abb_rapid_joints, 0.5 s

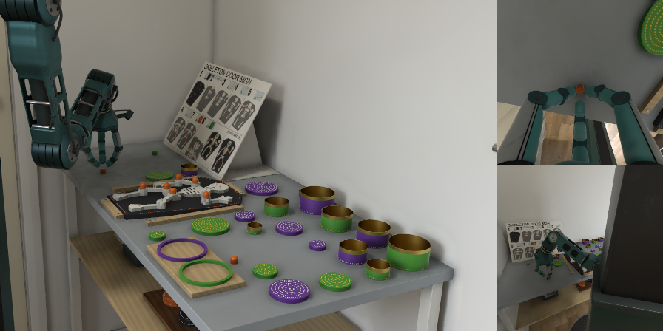R joints -82 6 116 17 -85 157, 98 374 38, 0 0 -100, 34 -94 0, 19, tips 0 -18 152, 15 9 152, -15 9 152. Torso joints 641. Base. Camera 658 -1321 593, -9 95 -30, 99 10 4
MoveAbsJ [-82.5,5.8,116.2,17.0,-85.4,156.9], vmax, fine, tool0;
g_MoveTo 18.8;
Set_thumb [0.0,-17.8,152.5];
Set_index [15.2,8.8,152.1];
Set_middle [-15.3,8.9,152.0];
Set_torso [641.0];
Set_base [0.0,0.0,0.0];

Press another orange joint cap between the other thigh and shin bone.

MoveAbsJ [-82.5,4.4,112.8,17.1,-80.8,155.5], vmax, fine, tool0;
Set_thumb [0.0,-16.3,152.5];
Set_index [14.3,8.5,152.2];
Set_middle [-14.6,8.1,152.1];
